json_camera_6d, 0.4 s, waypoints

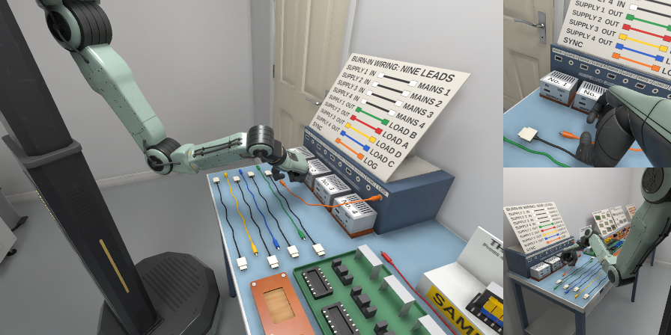R 127 37 865, -5 62 78, 97 -16 19, 9, tips 22 36 129, 24 77 131, 8 52 90, -13 48 80. Base. Camera 547, -4 -85 -53
{"arm": {"position": [0.127, 0.037, 0.865], "rotation": [-0.244, -0.767, 0.593, 0.968, -0.161, 0.191], "gripper": 0.009, "thumb": [0.022, 0.036, 0.129], "index": [0.024, 0.077, 0.131], "middle": [0.008, 0.052, 0.090], "ring": [-0.013, 0.048, 0.080]}, "base": [0.000, 0.000, 0.000]}

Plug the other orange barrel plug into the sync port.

{"arm": {"position": [0.115, 0.050, 0.889], "rotation": [-0.347, -0.757, 0.553, 0.932, -0.215, 0.291], "gripper": 0.009, "thumb": [0.023, 0.036, 0.129], "index": [0.023, 0.077, 0.130], "middle": [0.008, 0.052, 0.089], "ring": [-0.014, 0.049, 0.079]}, "base": [0.000, 0.000, 0.000]}
